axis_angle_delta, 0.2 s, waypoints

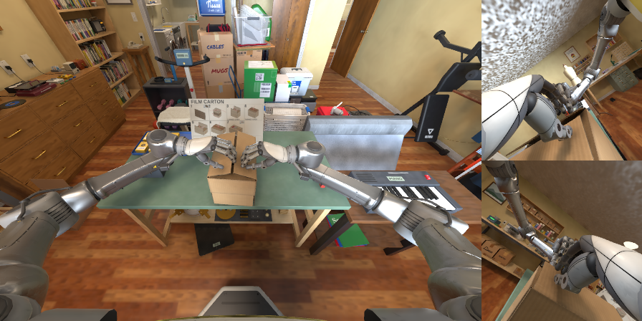R 537 -23 1028, 2 76 -65, 3 64 76, 6, tips 17 42 133, 25 65 135, 6 64 135, -11 64 131. L 534 51 1045, -3 -70 -72, 3 72 -70, 49, tips 13 -18 134, 25 -84 135, 7 -84 135, -12 -84 131. Base. Head 0 46. Camera 135 -1 1468, 70 0 -72, 0 -100 0

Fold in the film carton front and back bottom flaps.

right position: 2.5 0.3 -1.1; rotation: -0.04 -0.30 -0.95 0.2; gripper: 1.1; thumb: -0.1 -0.5 0.2; index: 0.0 0.0 0.0; middle: 0.0 0.0 0.0; ring: 0.0 0.0 0.0
left position: 0.0 -0.8 -1.7; rotation: 1.00 -0.05 0.01 3.8; gripper: 4.9; thumb: 0.0 -0.1 0.0; index: 0.0 0.0 0.0; middle: 0.0 0.1 0.0
base: 0.0 0.0 0.0
